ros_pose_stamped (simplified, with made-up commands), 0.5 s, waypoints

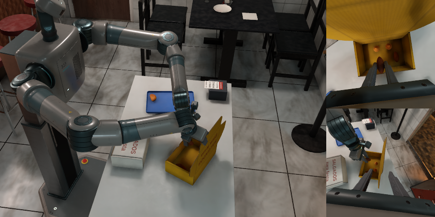R 769 -133 342, 14 51 -85, 96 -27 0, 60. L 697 35 123, 19 -5 -98, -28 -96 -1, 27. Base. Camera 910 -1072 1371, -22 70 -67, 95 30 0
right_pose: {position: {x: 0.7693, y: -0.1329, z: 0.3423}, orientation: {x: -0.767, y: -0.579, z: -0.220, w: 0.168}}
right_gripper: {position: 0.0604}
left_pose: {position: {x: 0.6970, y: 0.0346, z: 0.1228}, orientation: {x: 0.986, y: -0.139, z: 0.097, w: 0.010}}
left_gripper: {position: 0.0273}
base: {forward: 0.0000, left: 0.0000, turn_left: 0.000}

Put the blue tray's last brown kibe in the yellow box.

right_pose: {position: {x: 0.7695, y: -0.1327, z: 0.3419}, orientation: {x: -0.767, y: -0.579, z: -0.220, w: 0.168}}
left_pose: {position: {x: 0.7020, y: 0.0146, z: 0.0241}, orientation: {x: 0.985, y: -0.139, z: 0.102, w: 0.012}}
left_gripper: {position: 0.0258}
base: {forward: -0.0001, left: -0.0002, turn_left: 0.000}
